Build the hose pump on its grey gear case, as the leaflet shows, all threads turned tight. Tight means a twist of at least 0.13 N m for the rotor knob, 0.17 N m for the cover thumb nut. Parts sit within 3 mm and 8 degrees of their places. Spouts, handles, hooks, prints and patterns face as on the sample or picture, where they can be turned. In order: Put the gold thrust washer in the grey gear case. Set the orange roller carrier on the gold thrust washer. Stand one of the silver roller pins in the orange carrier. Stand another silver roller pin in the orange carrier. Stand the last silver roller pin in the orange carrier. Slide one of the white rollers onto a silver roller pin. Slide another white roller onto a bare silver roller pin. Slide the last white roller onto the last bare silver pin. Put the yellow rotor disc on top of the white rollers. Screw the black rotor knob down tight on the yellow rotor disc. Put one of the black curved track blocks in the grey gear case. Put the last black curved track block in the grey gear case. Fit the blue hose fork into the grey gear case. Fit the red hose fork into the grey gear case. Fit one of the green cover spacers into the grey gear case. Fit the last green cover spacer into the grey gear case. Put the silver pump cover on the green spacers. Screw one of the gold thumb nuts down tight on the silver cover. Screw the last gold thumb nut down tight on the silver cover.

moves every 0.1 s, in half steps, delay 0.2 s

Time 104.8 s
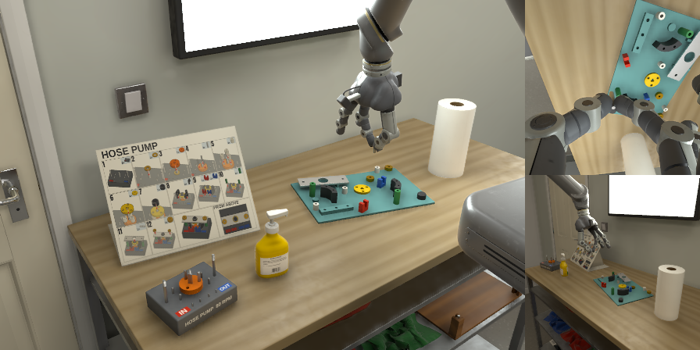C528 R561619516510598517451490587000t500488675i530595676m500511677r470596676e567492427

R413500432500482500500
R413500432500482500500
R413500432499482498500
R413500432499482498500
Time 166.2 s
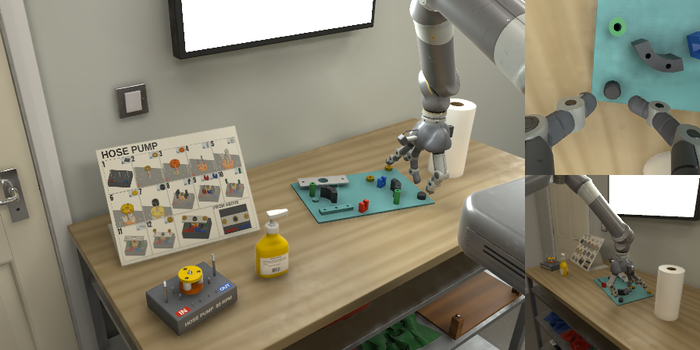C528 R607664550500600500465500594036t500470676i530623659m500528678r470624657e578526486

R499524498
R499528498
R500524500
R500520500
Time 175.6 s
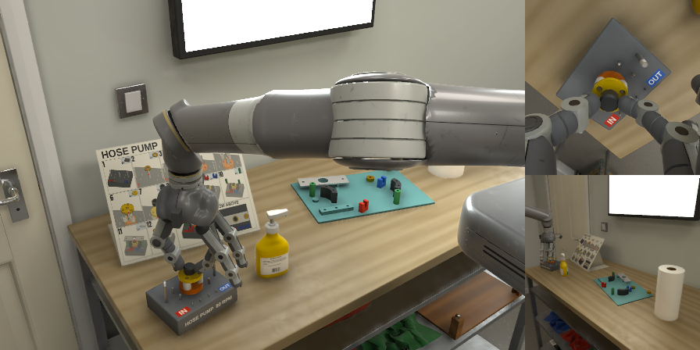C528 R463652446497600500596503473019t500474675i530595677m500516678r470597676e531553379

R497502497500596500500e499546488
R497502497500560500500
hold
hold
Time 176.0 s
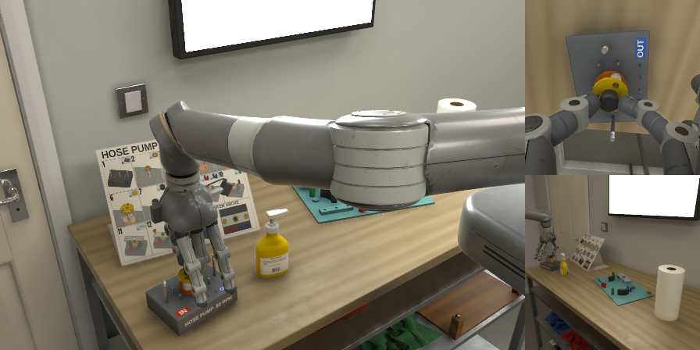C528 R463652445498600502555503416019t500474675i530595677m500516678r470597676e531563375

hold
R497500503497496497500t500504499m500493498
R496500507495492497500t500499500m500499500
R496500507498486499500t500498500m500501500
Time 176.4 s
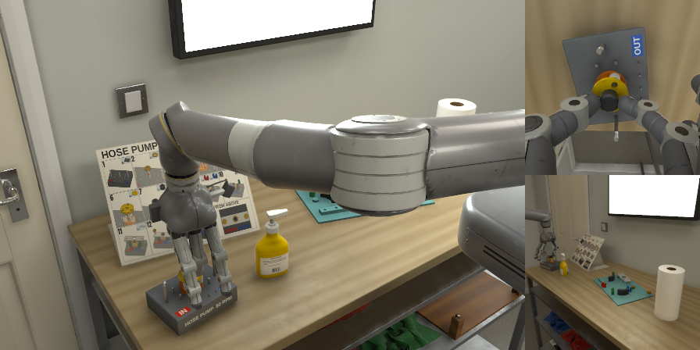C528 R463652445499600502552502415019t500474675i530595677m500516678r470597676e531564374

R497500505499476498500t500496500m500501499
R499502502500444500500t500497500m500500499
R501500502500410500500t500501500
R501498502500394500500t500503500e500462515
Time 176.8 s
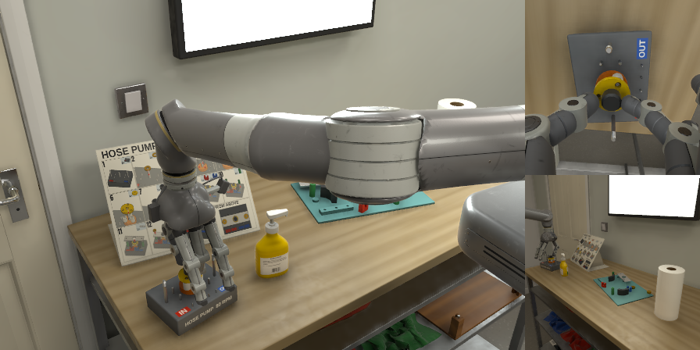C528 R462652446500600500561500421024t500472675i530595677m500520678r470597676e530562378

R501498502500392500500
R500500500500392500500m500498499
R500498500500394500500e501464518
R500498500500394500500m500497499
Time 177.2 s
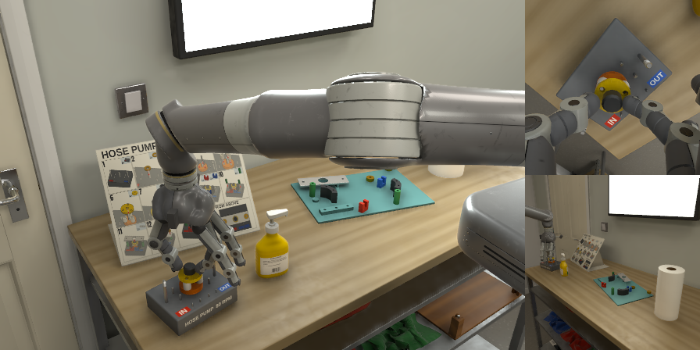C528 R462652446500600500600500494024t500474675i530595677m500521678r470597676e530554381

R500500500500392500500
R500500500500392500500m500497499
R500498500500392500500e503466526
R499498498498394501500m500497499
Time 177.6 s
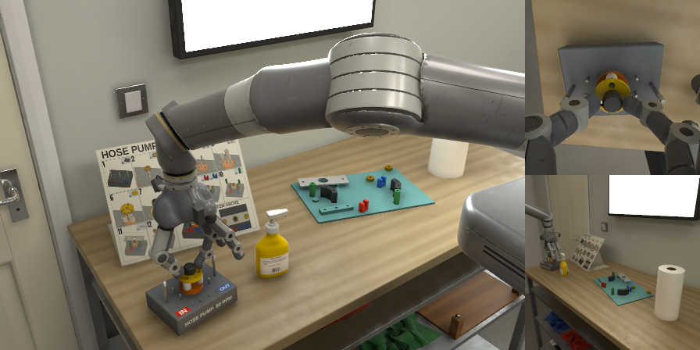C528 R462652446500600500572500570023t500474675i530595677m500521678r470597676e531545386

R499500498500394500500
R500500500500394500500m500496499e504470530
R499500498500394500500
R499500498500392500500
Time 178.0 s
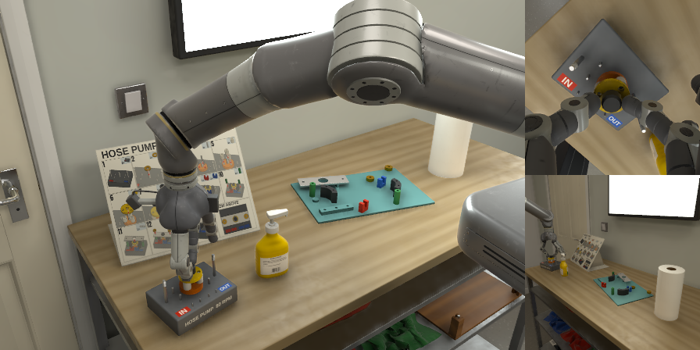C528 R462652446500600500498500600023t500474675i530595677m500521678r470597676e532537393

R502498499499392498500
R502498499499394498500e506478536
R499500498498394501500m500496499
R501500498500392500500
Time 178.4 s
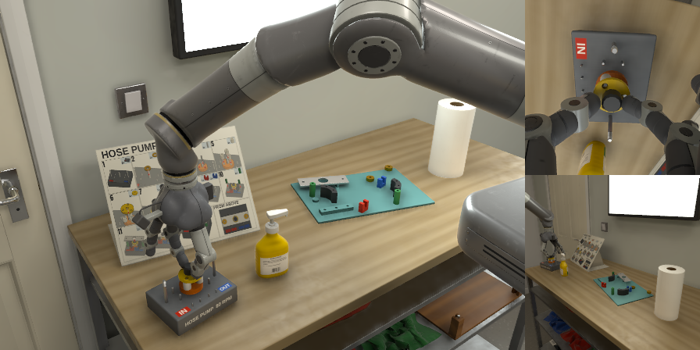C528 R462652447500600500425500566023t500474675i530595677m500520678r470597676e533531401

R502500499500392500500e505484534
R502500499500394500500m500496499
R502500501500394500500
R502498501500394500500
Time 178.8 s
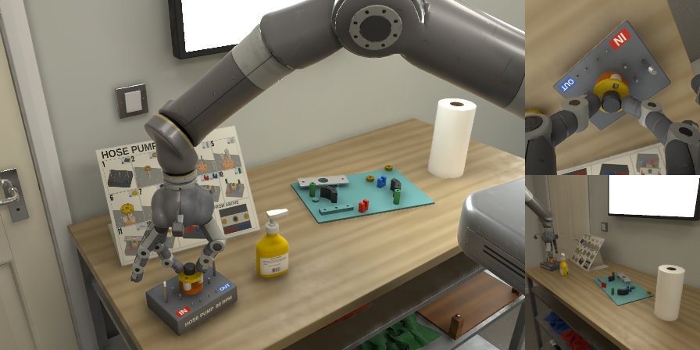C528 R462652446500600500401500489023t500474675i530595677m500520678r470597676e534527409

R502498501500394500500
R502500501500394500500e505494534
R502500501500392500500
R501500502502392499500
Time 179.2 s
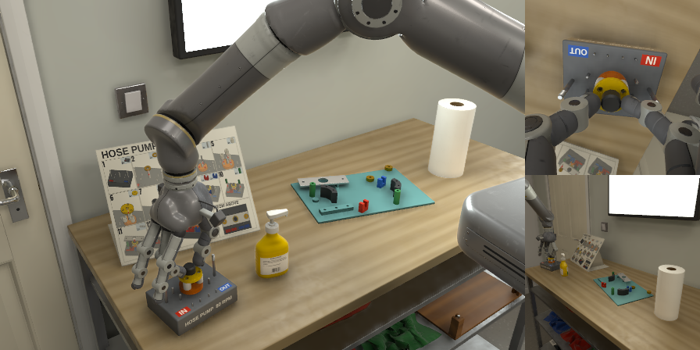C528 R462652446499600500440500420022t500474675i530595677m500520678r470597676e536523418

R501500502500394500500
R501500502500394500500
R501498502500400500500e504500530
R501498502500440500500
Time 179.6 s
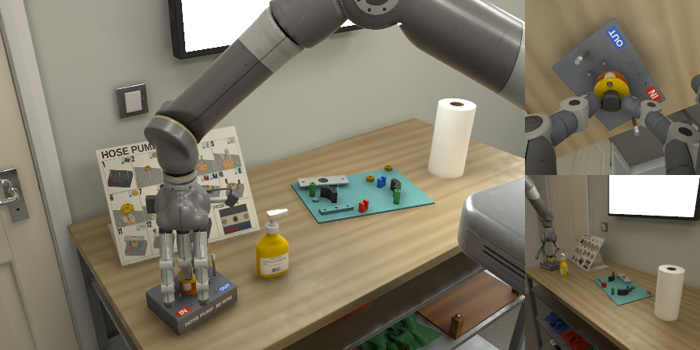C528 R462652446500600500518500402022t500474675i530595677m500520678r470597676e538523426

R501500502500480500500
hold
hold
R501500502500506500500t500503501i500530480m500499500r500528481
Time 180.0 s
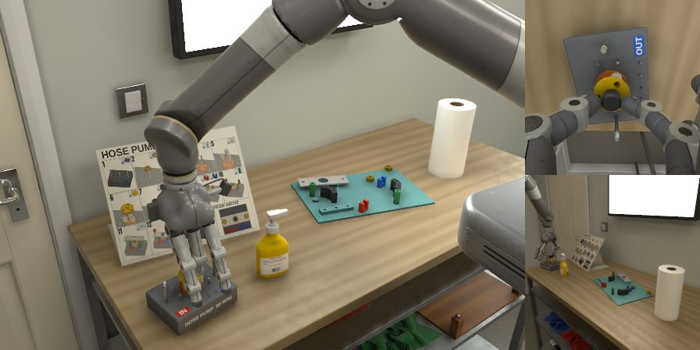C528 R462652446500600500554500416022t500474675i530595677m500520678r470597676e539522430

R501500504500510500500m500500501
R501500504500514500500t500501500
R501500502500524500500t500502499i500507495m500493498r500505495
R500500500500558500500t500506498i500496504m500486495r500497502
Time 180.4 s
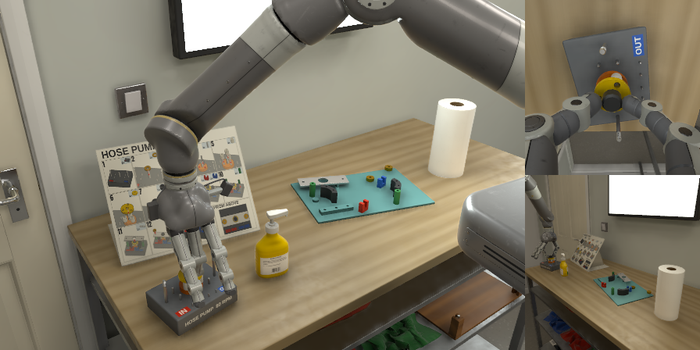C528 R462652446500600500550500414022t500476676i530620660m500521679r470621660e539522430

R500500500500592500500t500509497i500493506m500482493r500493506
R500498500500604500500i500493506r500492506
R500498500500606500500t500510497i500492506m500482494r500492506e492504456
R501500502502608499500i500492506r500492506
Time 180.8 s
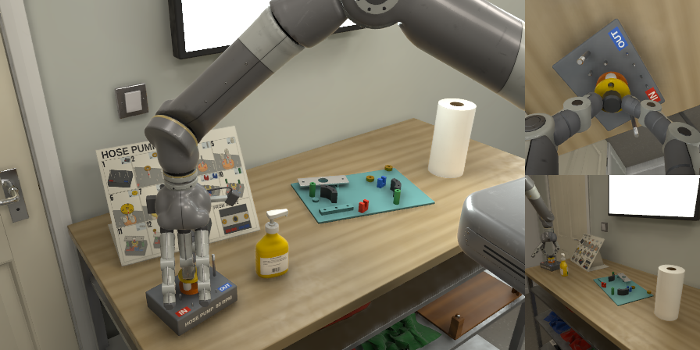C528 R462652446500600500501500400019t500477675i530619662m500519678r470619662e538523427

R501498502502608499500t500509497i500492506r500492505
R501498502500608500500i500492505m500483493r500492505
R501500502500608500500i500495503r500492505e493510458
R501500502500606500500r500492505
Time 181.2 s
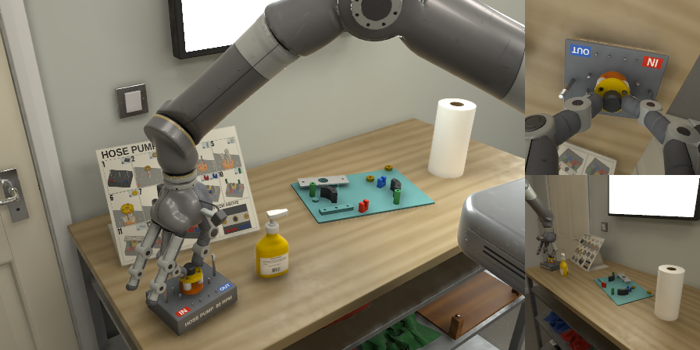C528 R462652446500600500427500432019t500477675i530610669m500519679r470608669e536524418

R502500499500606500500i500496502r500492504
R502498501500606500500
R502498501500608500500i500496502e494520456
R502500499500608500500i500496502r500497501
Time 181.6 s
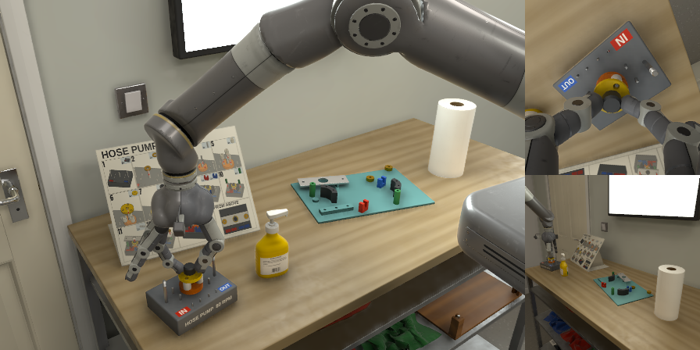C528 R462652446500600500400500507019t500477675i530604672m500519678r470599675e534526410

R502498499500606500500
R502500499500606500500i500496502
R502500499500608500500e494530456
R502498499500608500500
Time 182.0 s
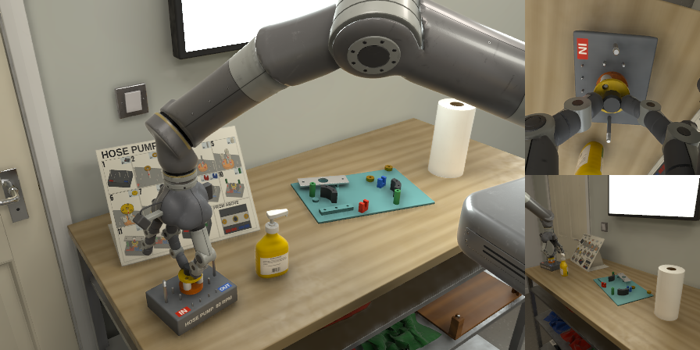C528 R462652446500600500437500578019t500477675i530600674m500519678r470595676e533531401

R502498499500606500500
R502498499500606500500
R501500498500608500500i500498500
R499498498500608500500e497540466
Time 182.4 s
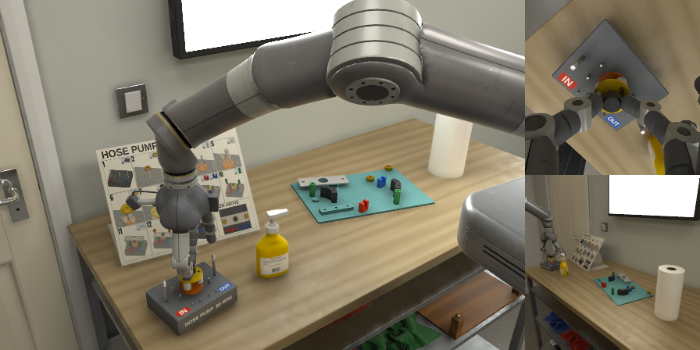C528 R462652447500600500515500599019t500477675i530598675m500519678r470595676e532537393

R499498498500606500500i500498501
R499500498500606500500
R499498498500608500500
R499498498500608500500e498542476
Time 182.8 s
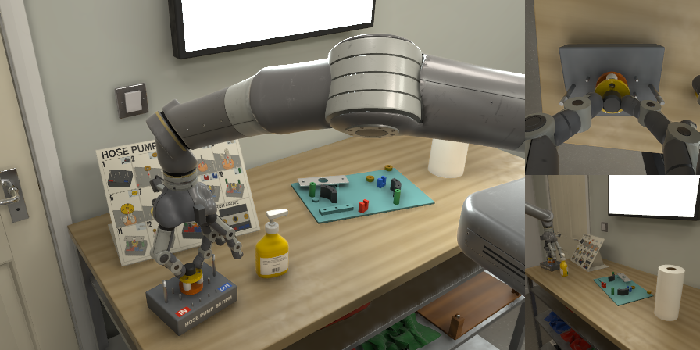C528 R462652447500600500583500556019t500477675i530595676m500519678r470595676e531546386

R499498498500606500500
R500498500500606500500
R500498500500606500500
R500498500500606500500e500540485
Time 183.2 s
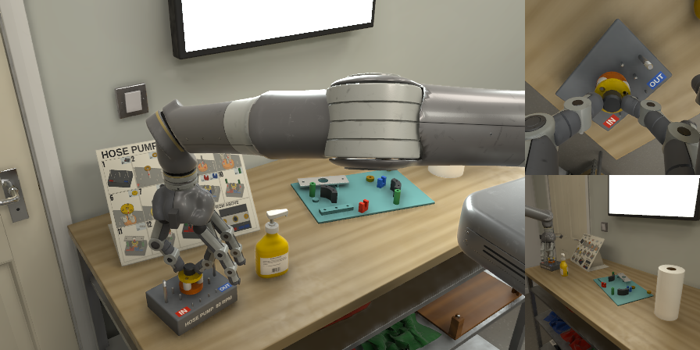C528 R462652446500600500597500477019t500477675i530595677m500519678r470595676e530554381

R498498501500598500500
R498498501500562500500
R500498500500522500500
hold
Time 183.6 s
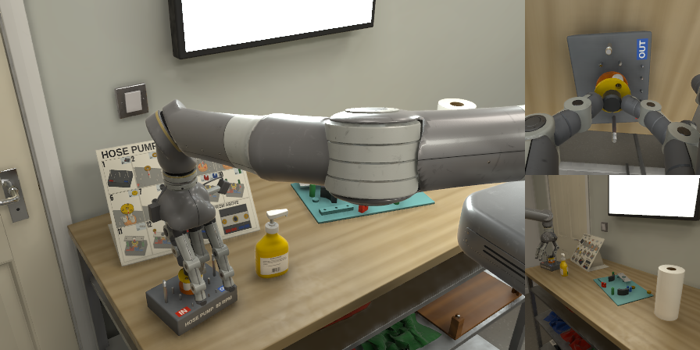C528 R462652446500600500556500417019t500477675i530595677m500519678r470595676e530563378

hold
R500498500500496500500t500505498m500490497
R498498501500490500500t500501500m500499500
R498498501500486500500t500499500m500501500
R500500500500476500500t500497500m500502499
